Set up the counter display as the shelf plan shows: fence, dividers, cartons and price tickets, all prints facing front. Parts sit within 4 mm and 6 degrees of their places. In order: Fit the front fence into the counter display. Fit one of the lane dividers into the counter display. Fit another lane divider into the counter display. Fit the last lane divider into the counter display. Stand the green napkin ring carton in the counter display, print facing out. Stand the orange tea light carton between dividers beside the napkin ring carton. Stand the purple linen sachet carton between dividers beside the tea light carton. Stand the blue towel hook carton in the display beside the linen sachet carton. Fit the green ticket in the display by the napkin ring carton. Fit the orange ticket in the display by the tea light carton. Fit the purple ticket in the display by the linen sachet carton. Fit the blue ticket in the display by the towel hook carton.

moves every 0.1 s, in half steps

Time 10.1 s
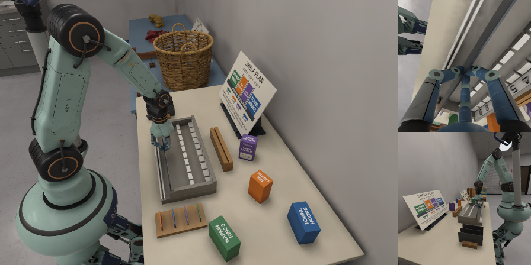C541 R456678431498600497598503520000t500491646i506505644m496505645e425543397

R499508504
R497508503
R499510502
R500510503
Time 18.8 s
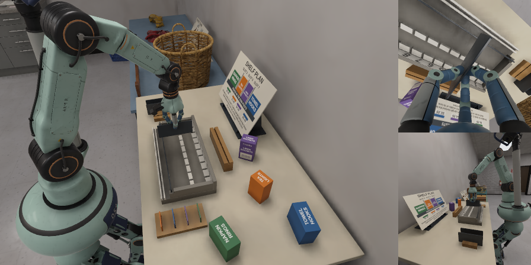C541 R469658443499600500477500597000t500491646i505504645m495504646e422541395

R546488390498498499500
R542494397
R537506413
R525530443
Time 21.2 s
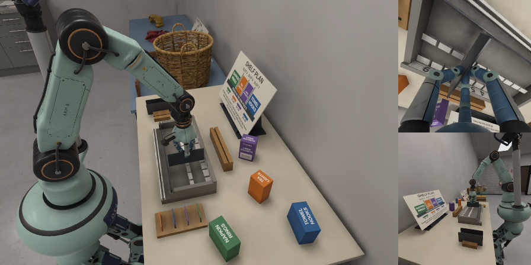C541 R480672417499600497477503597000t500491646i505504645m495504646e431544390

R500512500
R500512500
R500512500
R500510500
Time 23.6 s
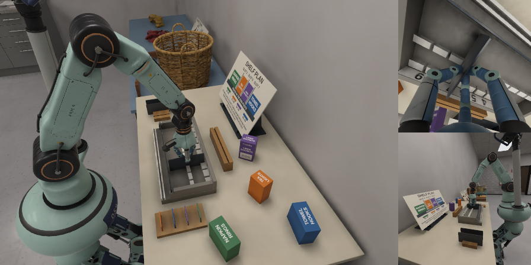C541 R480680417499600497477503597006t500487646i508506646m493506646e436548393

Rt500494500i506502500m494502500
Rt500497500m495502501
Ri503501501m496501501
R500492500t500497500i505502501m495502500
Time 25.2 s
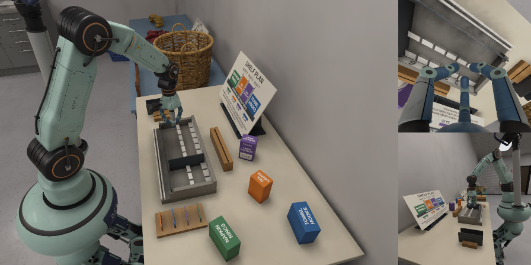C541 R463665461499600496477503597023t500480646i517510647m483510646e426547407

R454502616
R457502613
R459504614
R457504613
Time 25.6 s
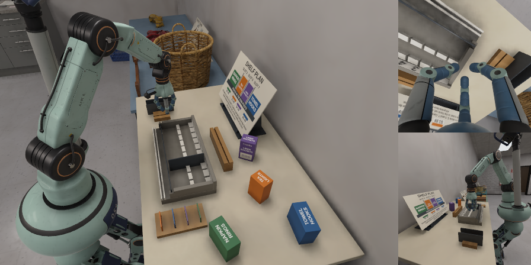C541 R454665486499600497478503597023t500480646i517510647m483510646e424553421

R455502612
R455502612
R456502614
R458508609503500500500
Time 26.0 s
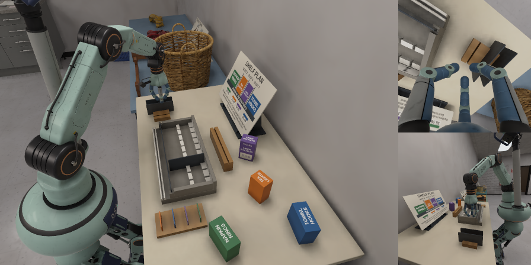C541 R444665511499600497478503597023t500480646i517510647m483510646e421564436

R461516598
R471528575
R483546545
R493550520
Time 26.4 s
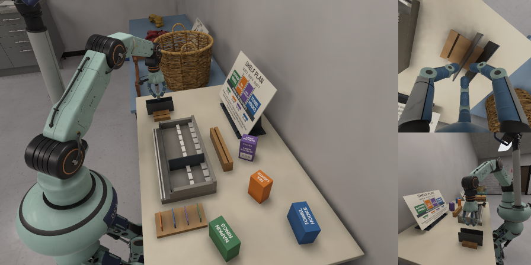C541 R439671524499600497478502597023t500480646i517510647m483510646e418577448

R499536504
R500520500
R501510498
hold
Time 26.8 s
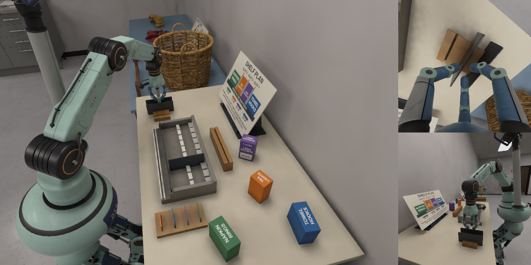C541 R439677525499600498478502597023t500480646i517510647m483510646e418580450

R500500500
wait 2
R500508500
R500518500
R500528500
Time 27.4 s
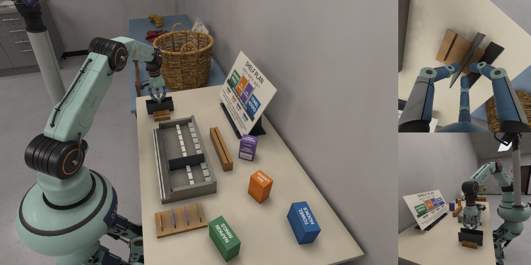C541 R438679525499600498478502597023t500480646i517510647m483510646e418581450

R500534500t500504500i495497500m503498500
R500532500
R500520500t500504501m503498501
R500510500t500504500i495497499m503498500
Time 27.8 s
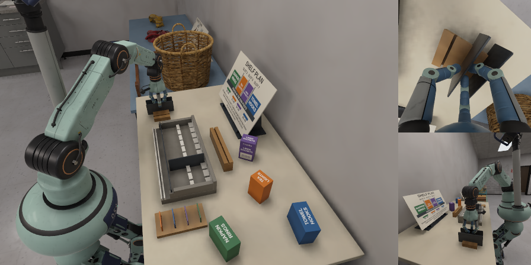C541 R438685525499600498478502597016t500483647i513507647m486508646e419584452

Rt500505500i495497500m504498500
Rt500506500m505497500
Rt500505500i496498500
Rt500500499i500500499m504497500
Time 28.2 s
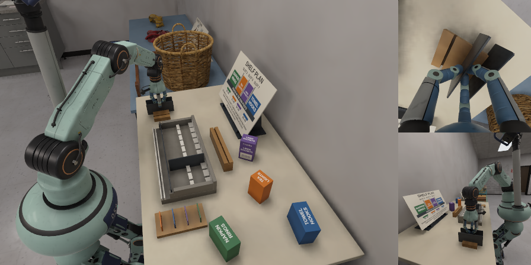C541 R438685525499600498478502597007t500488647i509506647m490506647e419584452

Rt500499499m505497499
Rm506496499
Rt500501500i499499500m501499499
R500498500t500511495i488493494m510493493
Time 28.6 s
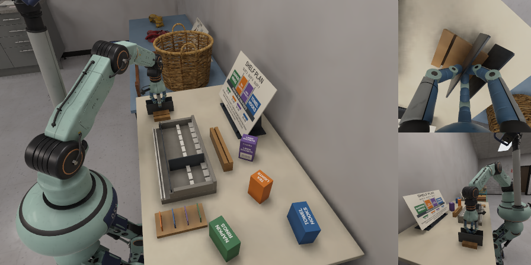C541 R438685525499600498478502597005t500486647i509506646m493504647e419584452

R502486501t500519489i478487484m521487483
R501470498t500524485i473484477m528484476
R505444491
R510428479m526484477
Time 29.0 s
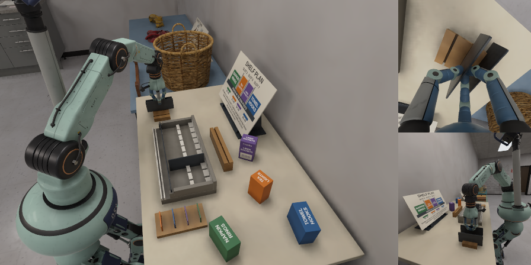C541 R439679524499600498478501597000t500490646i505504645m495504645e418580450

R521434450
R532452422
R540460403
R544466396
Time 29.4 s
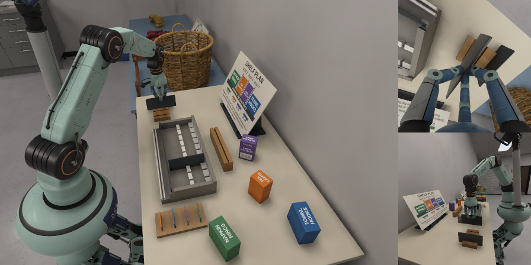C541 R445667509499600499478501597000t500490646i505504645m495504645e421565437

R545468391499500502500
R545470391
R546472392
R548470391
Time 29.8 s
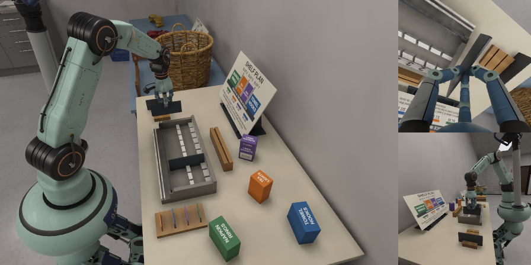C541 R455660486499600499478500597000t500490646i505504645m495504645e423552420

R545470394
R545470391
R543472393
R546474390
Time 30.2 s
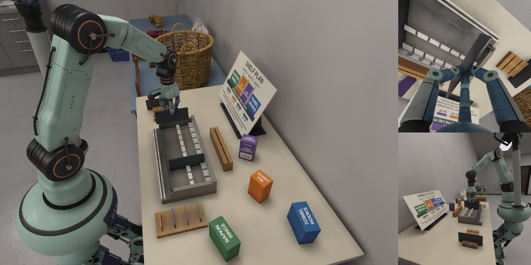C541 R464654462498600499478500597000t500490646i505504645m495504645e423544404

R545490394
R544512398
R536548420
R525576443
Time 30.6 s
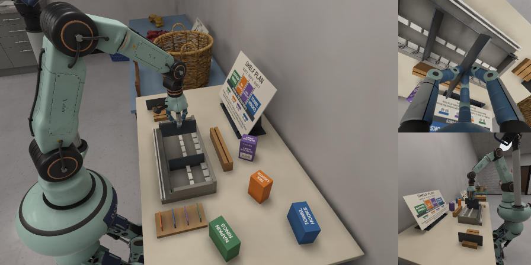C541 R473657441498600499478500597000t500490646i505504645m495504645e424542395

R513580469
R506568487
R501546496
R500526500
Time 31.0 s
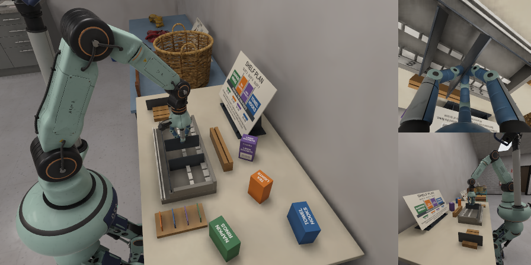C541 R475672437498600499478501597000t500490646i505504645m495504645e431546398

R500512500
R500504500
R500502500
hold
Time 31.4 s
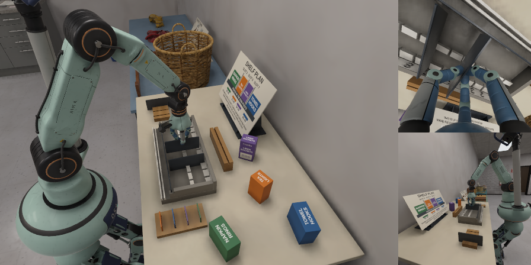C541 R475673437498600499478501597000t500490646i505504645m495504645e431547399

hold
hold
R500502500500498500500
R503506500499496502500
R504510501497496503500
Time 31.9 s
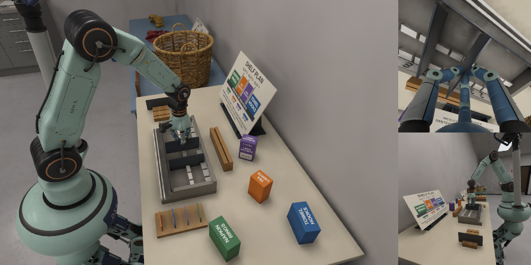C541 R475674436498600498476501597000t500490646i505504645m495504645e432547399

R504510501497496503500
R503510500
R500510500
R500512500
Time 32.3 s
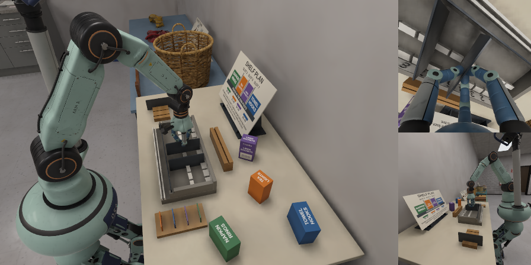C541 R475676437497600497474502597000t500490646i505504645m495504645e434549401

R500512500
R500510500
R500510500
R500512500
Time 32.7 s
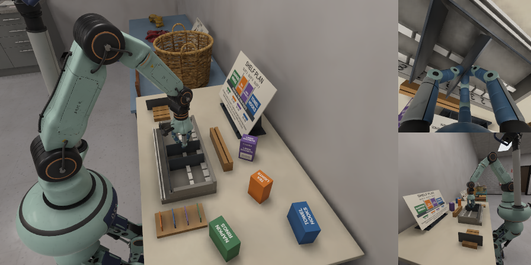C541 R475679437497600497474502597000t500490646i505504645m495504645e435550402

R500510500
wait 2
R500506500t500514493i484490489m517490488
Rt500502499i497498498m503498498
Rt500498500i501501500m499501500
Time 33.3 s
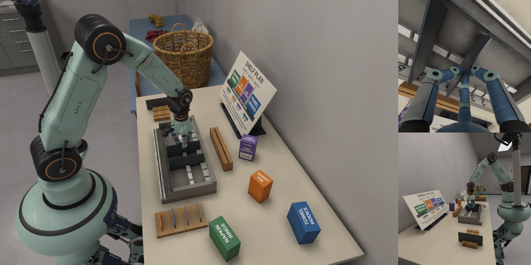C541 R476680437497600497474502597001t500489646i506505645m494504646e436550402

Rt500496500i503502500m497502500
Rt500496500i503502500m497502500
hold
R500498500t500495500i506503500m493504500
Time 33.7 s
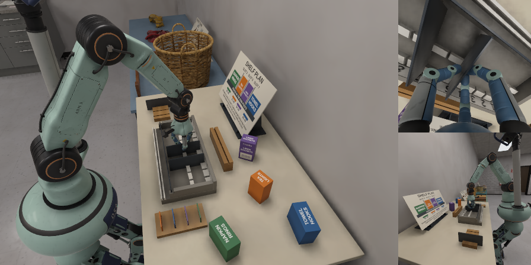C541 R476680437497600497474502597008t500485646i509506645m491506646e436551402

R500486500i507503501m492504500
R499468502i507503501
R498442506m496502501
R494426516t500499501
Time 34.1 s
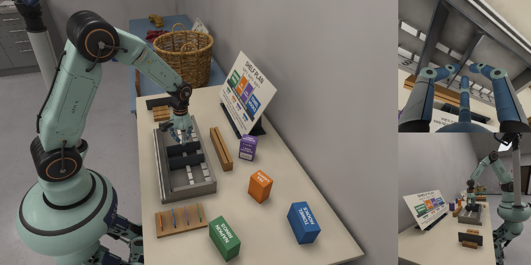C541 R475671438497600497474502597022t500481646i516510646m484510646e432548400

R482438543m499500501
R471464572
R461488596
R457498610
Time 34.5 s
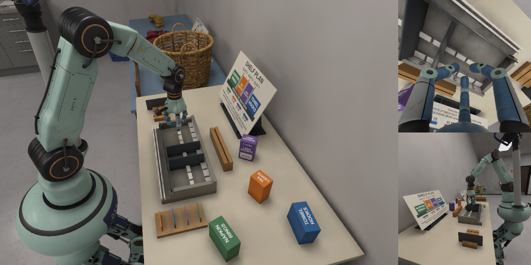C541 R470664451497600497474502597023t500480647i517510646m483510647e428546403

R454502616502502501500
R453502617503502500500
R453502615
R452502619503502500500
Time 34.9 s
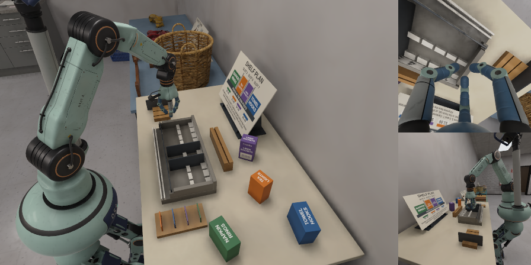C541 R460664477497600497475502597023t500480647i517510646m483510647e426552417

R454504616
R453504615
R453502615503502500500
R454502616
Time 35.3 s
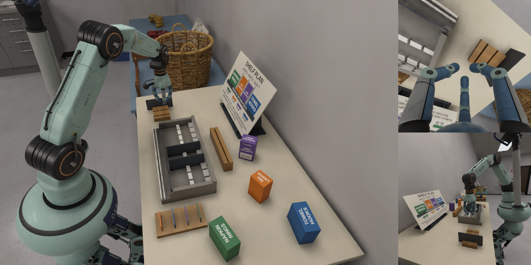C541 R448665505498600497477502597023t500480647i517510646m483510647e423562433

R454502613
R454504613503500497500
R457510607
R462520591
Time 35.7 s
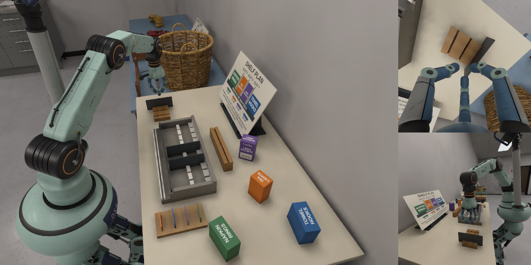C541 R439666529499600498477502597023t500480647i517510646m483510647e418578448

R474538565
R486552535
R496544515
R500528503
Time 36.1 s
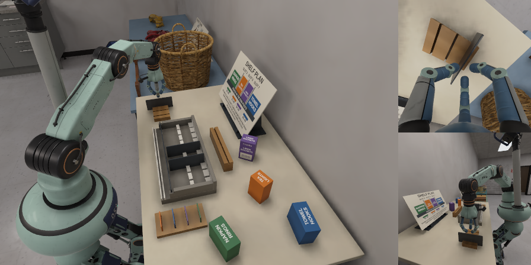C541 R436675536499600498477502597023t500480647i517510646m483510647e415591456

R501514498
R501506498
hold
hold
hold
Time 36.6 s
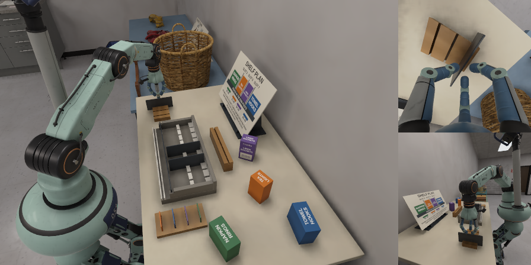C541 R436677536499600498477501597023t500480647i517510646m483510647e415591456

R500508500
R500516500502502501500
R500528500
R500534500t500506500i497498501m504497500
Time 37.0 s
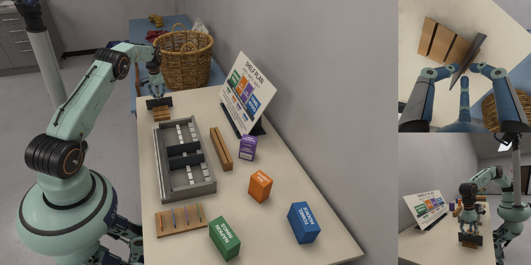C541 R436681536499600499478501598023t500480647i517510646m483510647e416592456

R500532500
R500522500t500506500i496498501m505497500
Rt500506500i495497500m505497500
Rt500506500i495497500m505497500
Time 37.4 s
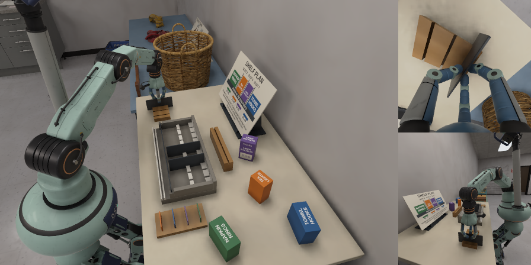C541 R436685536499600499478501598010t500488647i512507647m488507647e416594457

R500500500t500506500i494496500m505497500
Rt500501499i494496499m501499499
Rt500500499i494496499
Rt500508497i493495496m508495496
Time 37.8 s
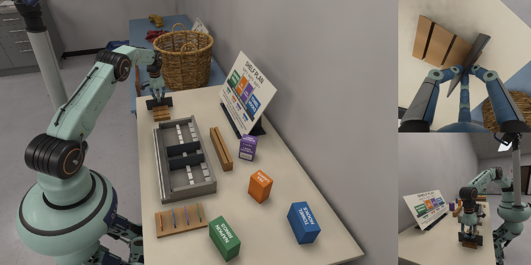C541 R436685536499600499478501598006t500488648i507505648m490506647e416594457

Rt500518491i484490488m519489489
Rt500526484i475484478m527484479
R500498500t500527482i474482476m527482477
R500484500m525482478
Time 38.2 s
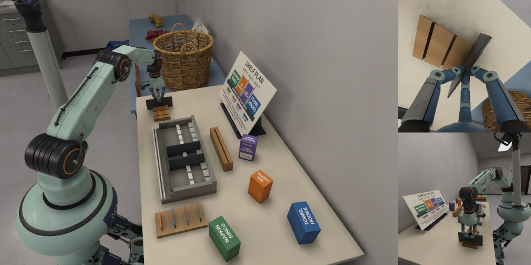C541 R436685536499600499478501598000t500491647i505505646m495505645e416594457

R501466498
R503440490t500525484i475482477m524482479
R511422475
R526426444
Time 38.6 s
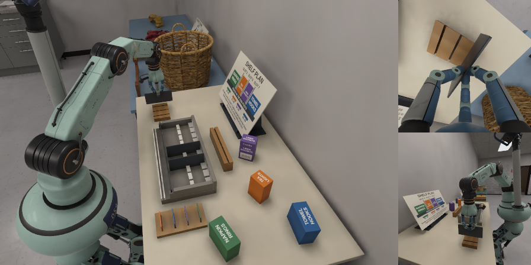C541 R438671532499600499478500598000t500491647i505505646m495505645e416586454

R539440413
R545450397
R548452391t500525483i476481477m523481479
R548456391
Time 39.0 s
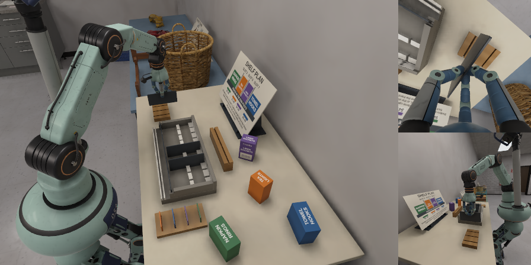C541 R448660510499600500478500598000t500491647i505505646m495505645e421565437

R548456391497498500500
R547456388
R547458388
R549460389
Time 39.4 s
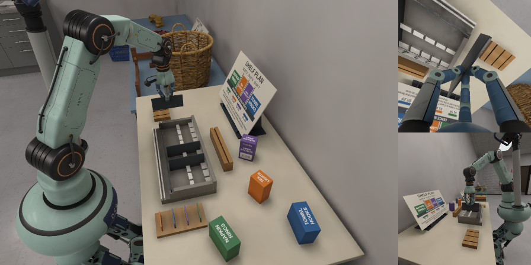C541 R458651485499600500477500597000t500491647i505505646m495505645e422551419

R550466388t500526483i476480477m522480479
R549488389
R548516394
R538556417t500525483i473483476m526483477
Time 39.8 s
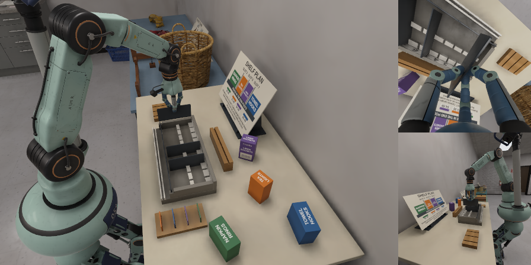C541 R468651462498600500477500597000t500491647i505505646m495505645e423544404

R526588441
R516594466
R506582484
R501554496
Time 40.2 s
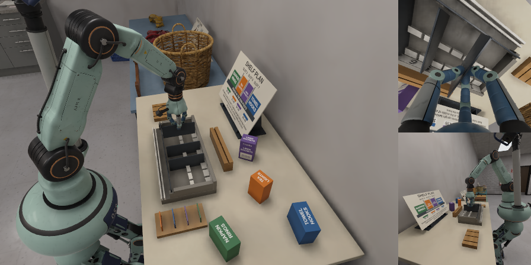C541 R470668456498600499477500597000t500492647i505505646m495505645e429548407

R500532500
R500514500
R500506500
R500502500
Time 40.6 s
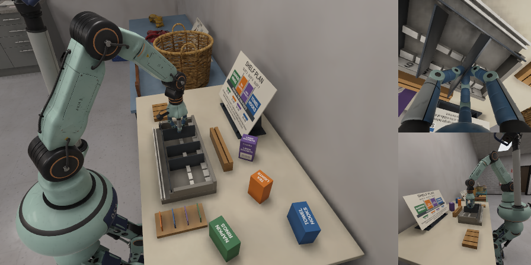C541 R470673456498600499477501597000t500492647i505505646m495505645e431550408

hold
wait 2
R501504498498498499500
R503508500497498500500
R504510501496500499500
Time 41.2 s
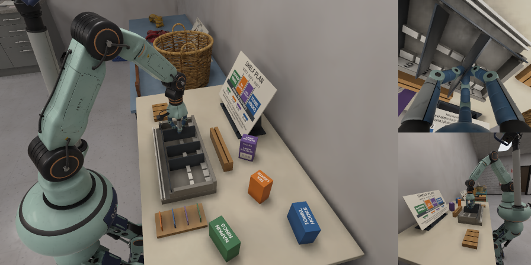C541 R471674456498600498476502597000t500492647i505505646m495505645e432551409

R504510501
R500510500
R500512500
R500512500
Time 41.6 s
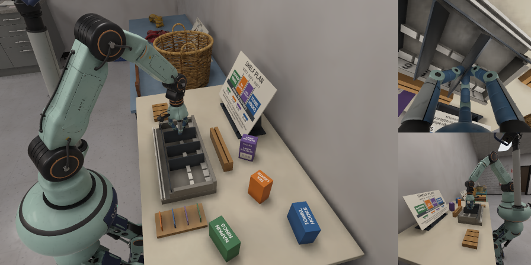C541 R471676456499600497477503597000t500492647i505505646m495505645e433552411

R500510500
R500510500
R501512498
R501512498
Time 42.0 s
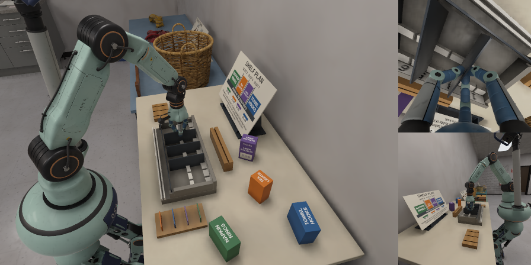C541 R471679456499600497477503597000t500492647i505505646m495505645e434553411

R500508500
Rt500525484
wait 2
R500506500t500517491i482488486m518488487
R499508502t500504498i495497497m505497497
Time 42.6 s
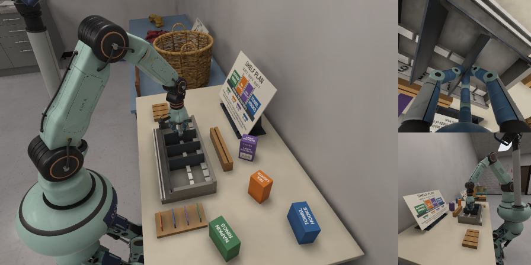C541 R471679456499600497477503597000t500491647i505505646m495505645e434554412

Rt500499500i501501500m499501500
Rt500497500i503502500m497502500
Rt500494500i506503500m494502500
Rt500493499i506502500m494501500
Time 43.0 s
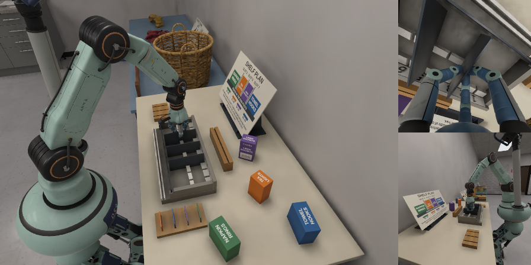C541 R471680456499600497477503597009t500486647i509508646m491508646e434554412

Ri506501500m495501501
Rt500498500m497501501
R500494500t500491500i510504500m490505501
R500482500t500480500i519510500m480511500
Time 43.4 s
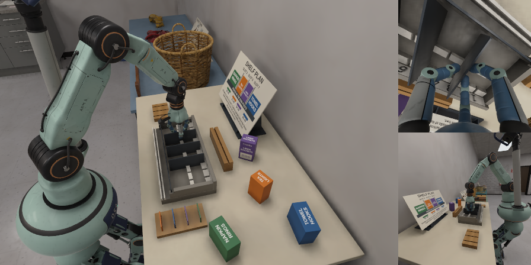C541 R471679456499600497477503597025t500478647i517510646m483510647e434554412

R500464500t500473500i526514500m474514500
R500442500t500479500
R502434501t500488500i512507500
R500450500
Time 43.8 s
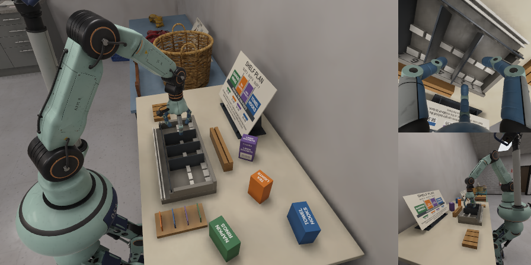C541 R471669456500600497477503597074t500455647i539522646m461522647e430549408

R500472500m498501500
R500488500
hold
hold
B501498500
